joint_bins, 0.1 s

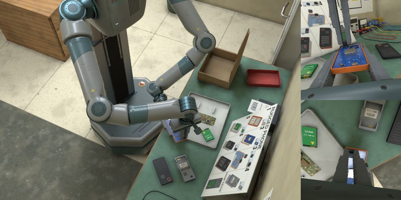R joints 65 26 -73 84 -110 93 -106, 652 -142 93, -4 2 -100, -34 -94 0, 11. L joints 52 5 -116 90 -42 -82 113, 605 -138 63, 94 -34 -6, -34 -94 0, 57. Torso joints 792. Camera 1106 -685 1428, -44 35 -83, 67 74 -4

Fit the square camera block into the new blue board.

128 128 128 128 128 127 128 16 128 128 128 128 128 128 128 94 128
